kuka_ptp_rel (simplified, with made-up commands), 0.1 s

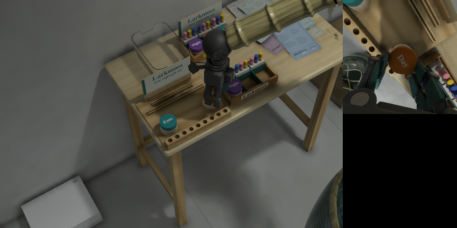R joints 119 11 58 100 -63 -62 29, 678 122 85, 0 0 -100, 72 -69 0, 53. Torso joints 441. Camera -190 521 1324, 56 -16 -81, -35 -93 -6

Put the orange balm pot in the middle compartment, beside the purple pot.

PTP_REL {A1 0.74, A2 1.41, A3 0.22, A4 0.45, A5 0.40, A6 -0.85, A7 -0.91}
GRIP(45.8)
